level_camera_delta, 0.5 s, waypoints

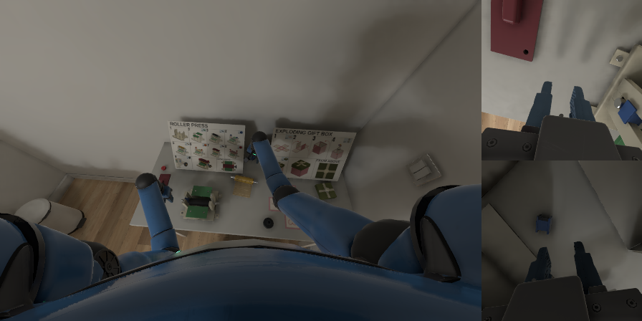R 84 817 520, -2 99 12, 87 7 -49, 34. L -382 821 272, 0 100 0, 100 0 6, 28. Base. Camera 882, 0 85 53, 100 0 0

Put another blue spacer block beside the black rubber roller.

R499498530508538507500 L500500500 B500500500
